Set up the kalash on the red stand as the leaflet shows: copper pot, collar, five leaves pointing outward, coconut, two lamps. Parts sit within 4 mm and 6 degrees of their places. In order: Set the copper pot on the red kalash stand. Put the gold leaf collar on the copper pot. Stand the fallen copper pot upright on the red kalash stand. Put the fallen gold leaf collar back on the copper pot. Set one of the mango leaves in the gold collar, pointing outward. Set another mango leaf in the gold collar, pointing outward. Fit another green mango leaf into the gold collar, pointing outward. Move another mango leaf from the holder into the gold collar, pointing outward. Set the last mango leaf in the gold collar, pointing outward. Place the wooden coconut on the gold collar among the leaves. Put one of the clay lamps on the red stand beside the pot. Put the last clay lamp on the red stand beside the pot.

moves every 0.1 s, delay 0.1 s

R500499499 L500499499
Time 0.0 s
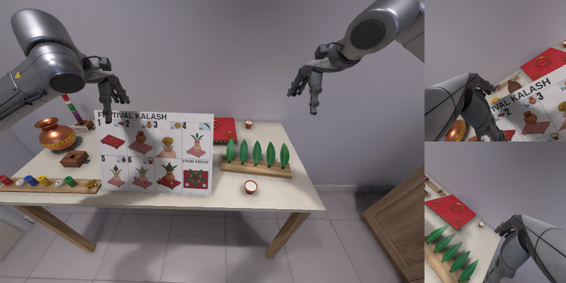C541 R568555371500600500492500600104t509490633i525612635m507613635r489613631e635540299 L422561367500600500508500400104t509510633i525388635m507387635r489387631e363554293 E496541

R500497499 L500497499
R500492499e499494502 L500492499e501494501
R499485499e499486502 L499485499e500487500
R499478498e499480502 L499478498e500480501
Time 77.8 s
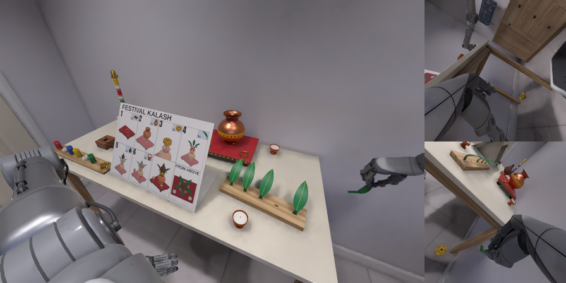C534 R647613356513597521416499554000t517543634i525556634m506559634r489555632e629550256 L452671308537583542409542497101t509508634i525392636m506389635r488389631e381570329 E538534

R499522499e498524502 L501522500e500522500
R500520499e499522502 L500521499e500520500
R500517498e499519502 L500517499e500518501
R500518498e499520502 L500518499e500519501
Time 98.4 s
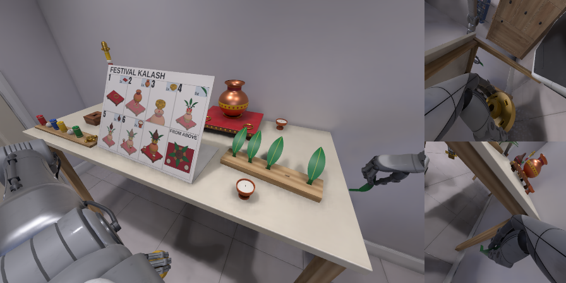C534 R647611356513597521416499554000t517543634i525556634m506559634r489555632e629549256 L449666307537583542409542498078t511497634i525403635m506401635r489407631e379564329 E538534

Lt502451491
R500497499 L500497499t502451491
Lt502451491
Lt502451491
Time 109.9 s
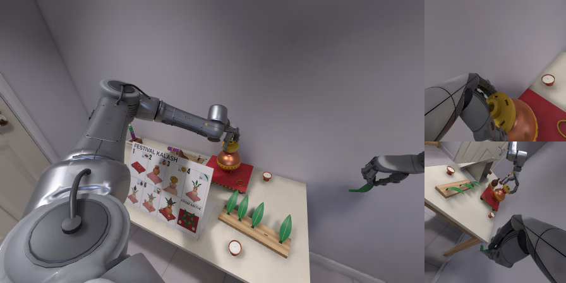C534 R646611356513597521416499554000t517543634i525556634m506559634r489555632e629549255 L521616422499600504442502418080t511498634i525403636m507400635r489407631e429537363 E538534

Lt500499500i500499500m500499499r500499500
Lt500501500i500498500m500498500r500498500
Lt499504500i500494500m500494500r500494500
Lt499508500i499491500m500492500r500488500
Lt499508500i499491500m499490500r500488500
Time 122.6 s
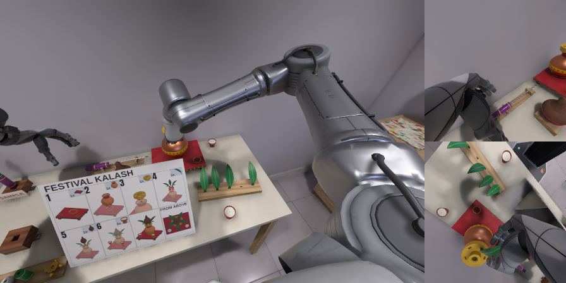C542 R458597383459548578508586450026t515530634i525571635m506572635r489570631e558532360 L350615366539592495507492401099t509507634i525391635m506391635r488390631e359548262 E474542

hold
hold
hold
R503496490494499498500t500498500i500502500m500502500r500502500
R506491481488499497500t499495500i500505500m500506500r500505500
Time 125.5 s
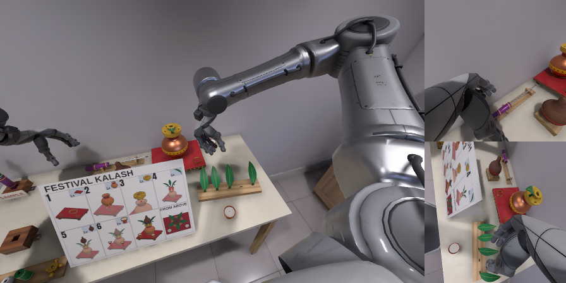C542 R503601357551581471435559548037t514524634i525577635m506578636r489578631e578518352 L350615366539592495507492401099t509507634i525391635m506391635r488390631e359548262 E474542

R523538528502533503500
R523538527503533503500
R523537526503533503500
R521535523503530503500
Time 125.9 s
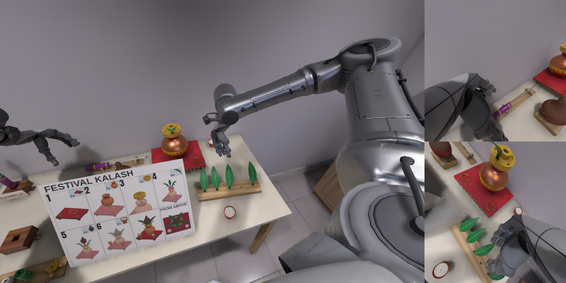C542 R511618368528583452464555575037t514524634i525577635m506578636r489578631e587527350 L350615366539592495507492401099t509507634i525391635m506391635r488390631e359548262 E474542

R515529516503521502500
R508523509502512501500e500512502
R503513503502505500500e496506503
hold
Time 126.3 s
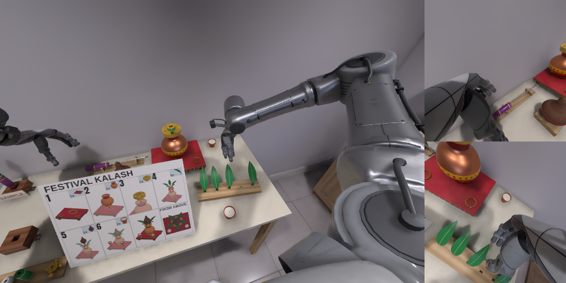C542 R516630374512585448486553584037t514524634i525577635m506578636r489578631e590534350 L350615366539592495507492401099t509507634i525391635m506391635r488390631e359548262 E474542

hold
hold
R500511499
R500524498499500500500
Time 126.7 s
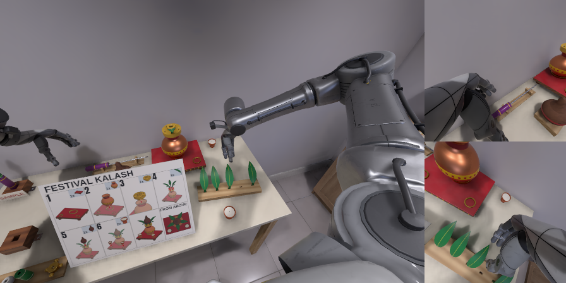C542 R516631375512585449486552584037t514524634i525577635m506578636r489578631e590534350 L350615366539592495507492401099t509507634i525391635m506391635r488390631e359548262 E474542

R501529495497500501500
R501527491495500501500t500502500i500498500m500498500r500498500
R503522483490500501500t501506500i500495500m500494500r500495500
R503516478485500502500t501507500i500494500m500493500r500493500
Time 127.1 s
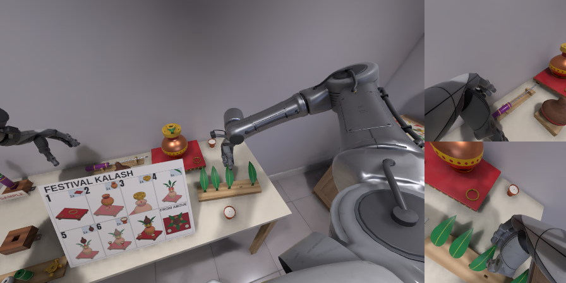C542 R517643371512582444486558580035t514525634i525576635m506577636r489577631e588541351 L350615366539592495507492401099t509507634i525391635m506391635r488390631e359548262 E474542

R503512478485500502500t501509500i500492500m500491500r500491500
R502510482487499502500t501509500i500495500r500495500
R501506489492499501500t500503500i500495500m500494500r500495500
Rt501503500i500495500m500495500r500495500
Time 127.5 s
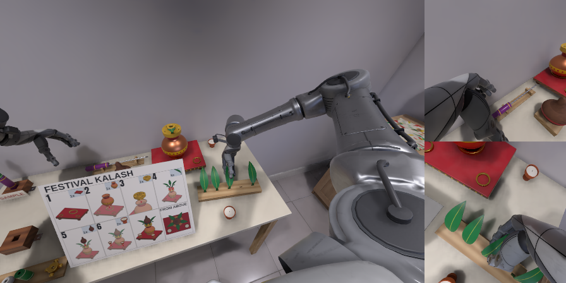C542 R517648363510568428483573567016t516535634i525568636m506568636r489568631e587545352 L350615366539592495507492401099t509507634i525391635m506391635r488390631e359548262 E474542

Ri500498499m500498499
Rt501507498i500496499m500498499
Rt500501500i500497500m500497500r500498500
Rt500503501m500496501r500495500
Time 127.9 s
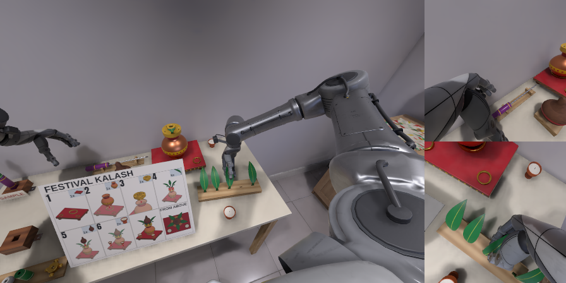C542 R518648362511568427483573566008t517539633i525564635m506564635r489564631e587546353 L350615366539592495507492401099t509507634i525391635m506391635r488390631e359548262 E474542

Rt500501501i500497500m500496500r500495500
Rt501504500i500495500m500494499r500494500
Rt501506500m500494500r500496500
Rt500501500i500495500r500497500
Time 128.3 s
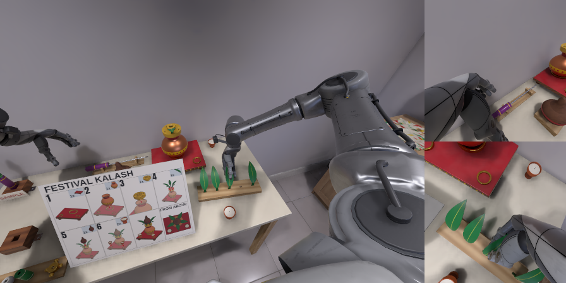C542 R518648362511568427483573566002t517540635i525559635m506558635r489557632e587546353 L350615366539592495507492401099t509507634i525391635m506391635r488390631e359548262 E474542

Rt500503499i500499500m500500499r500497500
Rt501509496i499497498m500499498r500497500
Rt502515494i499495497m500498497
Rt501515495i499494497m500496498
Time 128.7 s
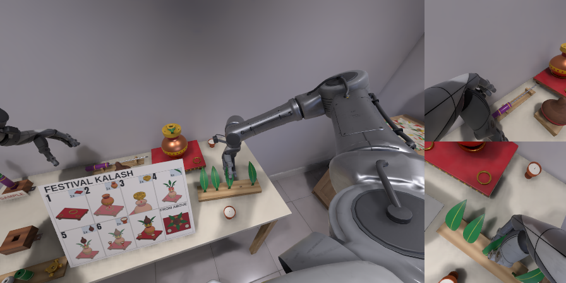C542 R518648362511568427483573566000t517542634i525558635m506557635r489554632e587546353 L350615366539592495507492401099t509507634i525391635m506391635r488390631e359548262 E474542

R500497499t501513495e495497502
R499486499502500498500t501513496
R496473499504499496500t501512496i498493498
R489464503505494495500t501512496m500495498
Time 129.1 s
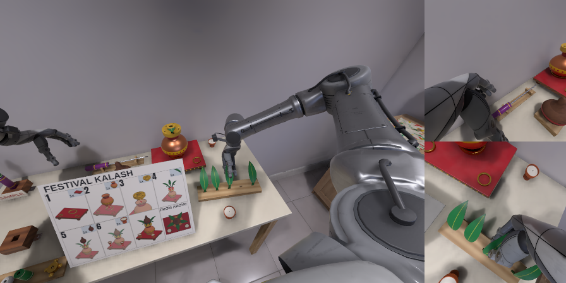C542 R517644362512569429485572567000t517543634i525558635m506558635r489553632e586543352 L350615366539592495507492401099t509507634i525391635m506391635r488390631e359548261 E474542

R480459510504487496500t501512496
R470459520502478498500t501512496
R462462527500471499500t501512496i499493497
R459462530500468499500t501512496e448490514
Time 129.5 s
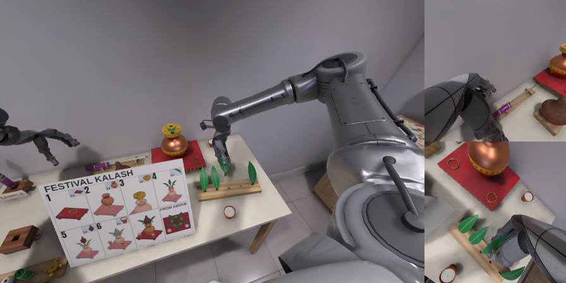C542 R508628369531572438471570566000t517543634i524558635m507557635r489553632e579536355 L350614366539592495507492401099t509507634i525391635m506391635r488390631e359548262 E474542

R460462529500468500500t501512496e447489511
R462462527500468500500t501512495
R462463527500468500500t501512495
R462463528500468500500t501512495
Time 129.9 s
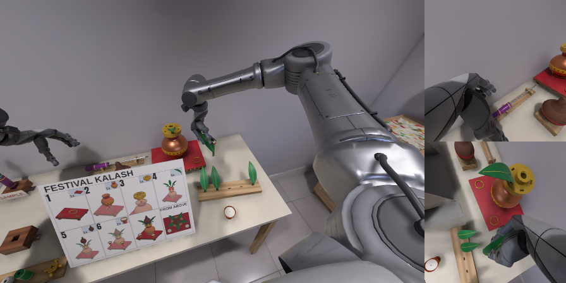C542 R492612383557571459444570545000t517543634i525558635m507557635r489553632e559531359 L350615366539592495507492401099t509507634i525391635m506391635r488390631e359548261 E474542

R463463528501469500500t501512496
R463463527501469500500t501512496
R462463525501468500500t501512496
R459468520501466500500t501513496e442496490
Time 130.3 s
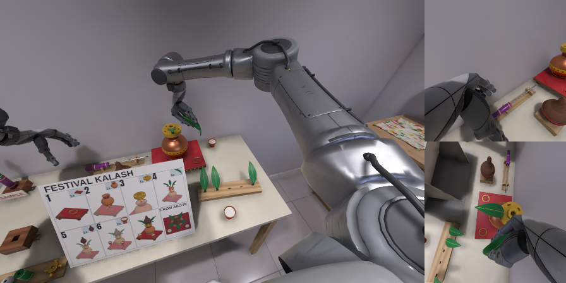C542 R475596396569571489430570514000t517542634i525558635m507557635r489553632e538529359 L350615366539592495507492401099t509507634i525391635m506391635r488390631e359548261 E474542

R455475512501465500500t501512496
R449485498501466500500t501512496
R447496485501467500500t501512496
R450504479501470500500t501512496
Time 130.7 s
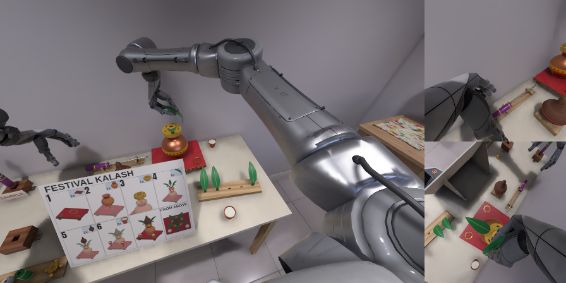C542 R454587401566571524432570479000t517543634i525558635m507557635r489553632e515528354 L350615366539592495507492401099t509507634i525391635m506391635r488390631e360548261 E474542

R456508478500474500500t501512496e461509483
R472515484500484500500t501512496
R488518492501492500500t501512496
R498513497t501512496
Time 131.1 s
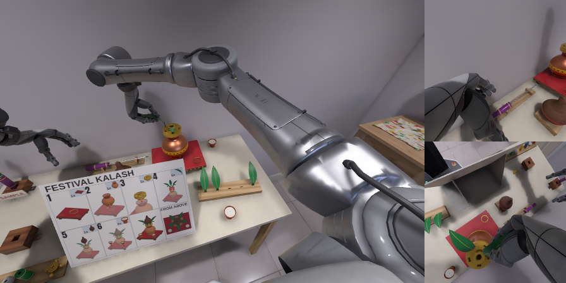C542 R438592394556571543442571459000t517543634i525558635m507557635r489553632e502531349 L350615366539592495507492401099t509507634i525391635m506391635r488390631e360548262 E474542

Rt501512496
Rt501512496
R502499499500500501500t501512496
R502499499t501512496
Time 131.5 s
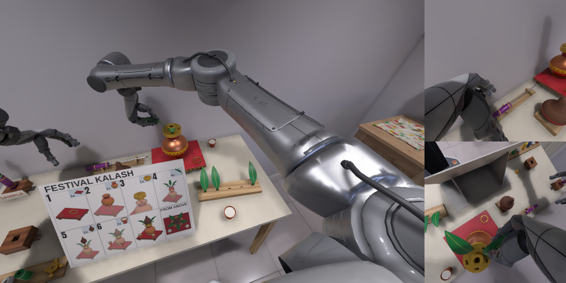C542 R437595394555571545443571458000t517543634i525558635m507557635r489553632e501533348 L350615366539592495507492401099t509507634i525391635m506391635r488390631e360548261 E474542

Rt501512496m499495497
Rt501512496i499494498
R503504499499499500500t501512496
R503509500t500512496
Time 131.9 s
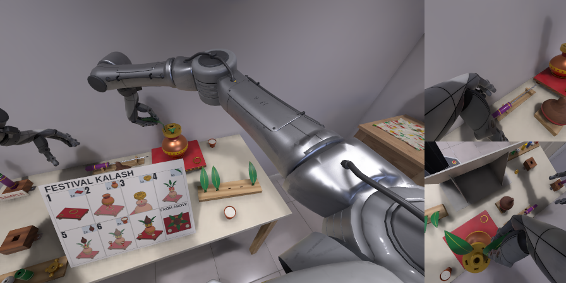C542 R437595394554571545443570458000t517543634i525558635m506557635r489553632e501533349 L350615366539592495507492401099t509507634i525391635m506391635r488390631e360548261 E474542

R502512500499499500500t500512496
R502512499t500512496
R502507499t500512496
Rt500512496
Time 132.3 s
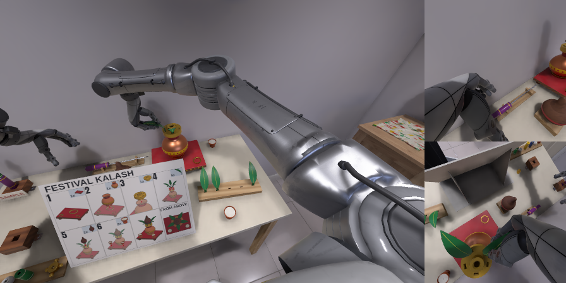C542 R437600394554572544443570456000t517543634i525558635m506557635r489553632e501536349 L350615366539592495507492401099t509507634i525391635m506391635r488390631e360548261 E474542

Rt500512496
Rt500512496
Rt500512496
Rt500512496
Rt500512496
R503499498t500512496
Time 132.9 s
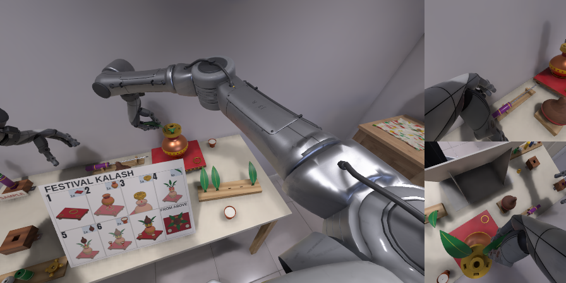C542 R437600394554572544443570456000t517543634i525558635m506557635r489553632e501536349 L350615366539592495507492401099t509507634i525391635m506391635r488390631e360548261 E474542

Rt500512496
Rt500512496
Rt500512496
Rt500512496
R501500499499500499500t500506498i499497499m500498499
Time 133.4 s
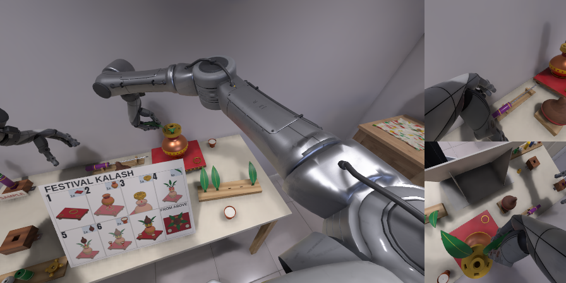C542 R437600394554572544443570456000t517543634i525558635m506557635r489553632e501536349 L350615366539592495507492401099t509507634i525391635m506391635r488390631e360548261 E474542

R501501500498501498500t500500499i500499500m500499500
R500501500t500499500i500501500m500501500r500501500
R501500499
Rt500499500i500502500m500502500r500502500
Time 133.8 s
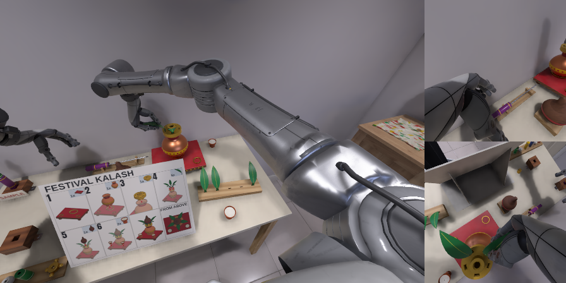C542 R437601395556572542444570455001t517541634i525559636m506558635r489553632e498537347 L350615366539592495507492401099t509507634i525391635m506391635r488390631e360548261 E474542

Rr500502500
Rt499495500i500505500m500505500r500506500
Rt500498500i500503500m500503500r500505500
Rt499495500i500505500m500506500r500509500
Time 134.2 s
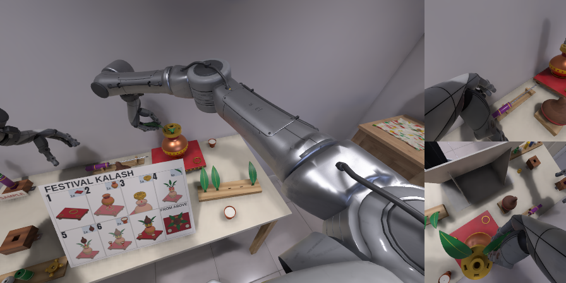C542 R437601394556571542444570455005t517539634i525561636m506560635r489556632e498537348 L350615366539592495507492401099t509507634i525391635m506391635r488390631e360548261 E474542

Rt499494500i500507500m500508500r500510500
Rt499491500i500509500m500510500r500510499
Rt499494500r500509500
hold
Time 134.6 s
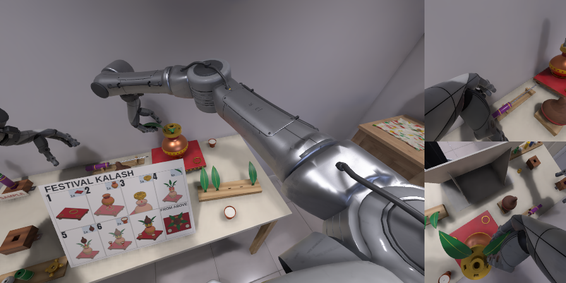C542 R437601394556571542444570455021t516532634i525569635m506569635r489568631e499537348 L350615366539592495507492401099t509507634i525391635m506391635r488390631e360548261 E474542

hold
hold
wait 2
R495493493497500504500t500497500i500502500m500502500r500502500
R487488488494500508500t499495500i500505500m500505500r500505500
